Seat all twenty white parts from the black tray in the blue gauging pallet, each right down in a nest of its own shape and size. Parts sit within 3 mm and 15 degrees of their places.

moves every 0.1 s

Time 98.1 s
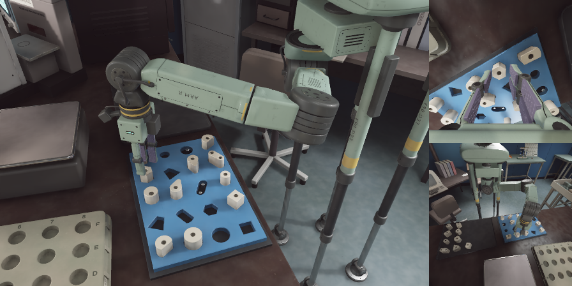C540 R456642409500600500521500598036e544599394

R489491532500498500500
R486497544500497500500
R483500551500497500500
R482501555500497500500
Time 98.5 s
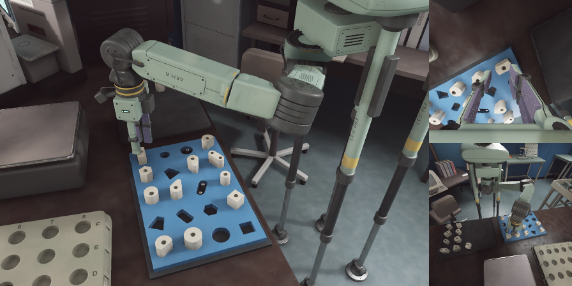C540 R451640425500600500518500598036e535596398

R482500555500497500500
R482500556500497500500
R481500555500497500500
R481500554501497500500
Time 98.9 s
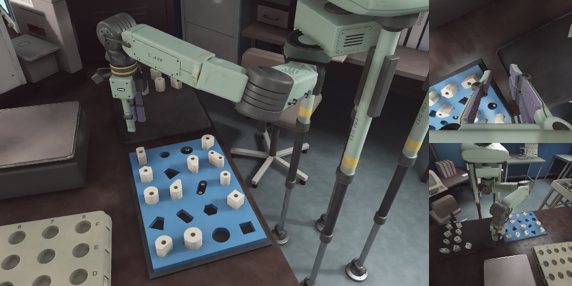C540 R443640448500600499513501599036e521593405

R482500555501496500500
R482500556501496500500
R482499555500497501500
R482500554500497501500
